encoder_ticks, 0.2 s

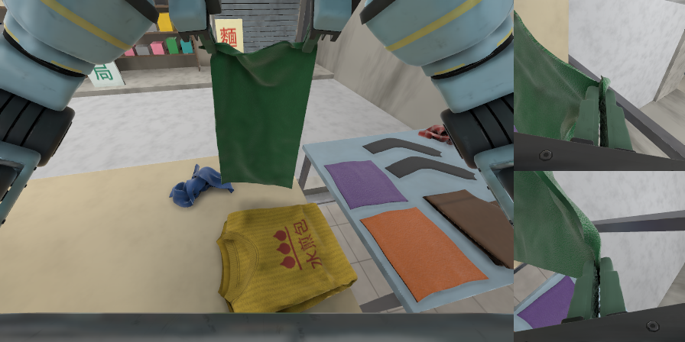R joints 116 17 -51 82 53 -106 -39, 613 -111 1318, 67 5 -74, 74 -6 67, 4. L joints 117 16 -53 82 55 -105 -38, 609 99 1316, 67 -6 -74, 75 5 66, 4. Torso joints 466. Base. Head 0 45. Camera 156 0 1387, 71 0 -71, 0 -100 0
3373,2236,1465,2980,2653,845,1607,4,3382,2228,1450,2977,2671,849,1621,4,466,0,0,2048,2048,2560

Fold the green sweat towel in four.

3326,2228,1477,2971,2627,852,1592,0,3333,2223,1463,2973,2644,857,1606,2,475,0,0,2048,2048,2561
